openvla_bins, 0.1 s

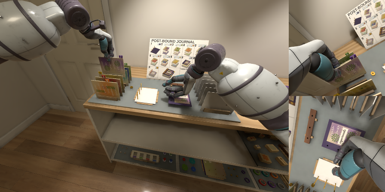R 122 -47 586, -78 7 63, 46 75 48, 13, tips 22 42 153, 30 75 155, 6 75 154. L -200 -218 611, 4 70 71, -18 70 -69, 0, tips 22 -49 153, 29 -67 154, 6 -68 154. Base. Camera 413, 0 -79 -61

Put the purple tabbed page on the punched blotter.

142 117 123 135 124 109 27 128 128 128 128 128 128 128 128 128 133 119 120 123 128 136 0 128 128 128 128 128 128 128 128 128 128 128 128
